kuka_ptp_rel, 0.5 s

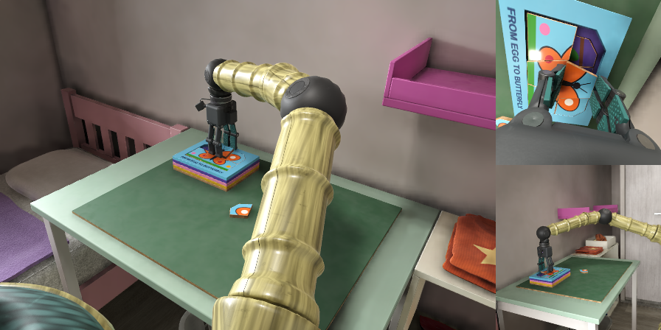R joints 115 19 50 57 -54 -79 -23, 980 -195 75, 2 -2 -100, 75 -66 3, 55. Torso joints 415. Camera -114 -227 619, 87 -4 -49, -3 -100 2

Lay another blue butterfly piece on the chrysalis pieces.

PTP_REL {A1 -0.59, A2 -0.28, A3 0.27, A4 -1.39, A5 0.93, A6 -1.11, A7 -0.88}
GRIP(69.8)
